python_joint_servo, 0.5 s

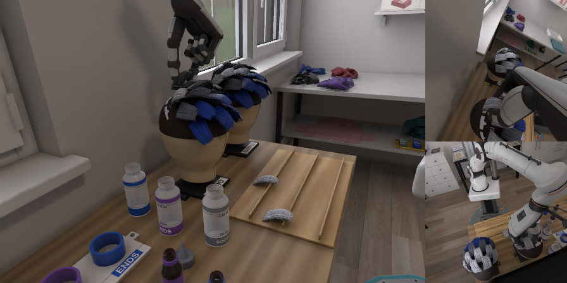R joints -31 46 47 -58 111 83, 717 300 311, 10 28 -95, 8 -96 -27, 17, tips 21 40 176, 21 93 178, 10 64 89, -14 61 79, -31 60 72. Torso joints 491. Base. Camera 106 798 449, 66 -64 -39, -71 -70 -4
arm.servo_j([-0.534, 0.803, 0.823, -1.006, 1.934, 1.454])
arm.gripper.move(0.017)
arm.move_thumb(0.021, 0.040, 0.176)
arm.move_index(0.021, 0.093, 0.178)
arm.move_middle(0.010, 0.064, 0.089)
arm.move_ring(-0.014, 0.061, 0.079)
arm.move_little(-0.031, 0.060, 0.072)
torso.move(0.491)
base.move(0.000, 0.000, 0.000)

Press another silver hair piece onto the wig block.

arm.servo_j([-0.539, 0.790, 0.847, -0.998, 1.918, 1.472])
arm.gripper.move(0.002)
arm.move_thumb(0.022, 0.054, 0.173)
arm.move_index(0.023, 0.079, 0.174)
arm.move_middle(0.009, 0.063, 0.089)
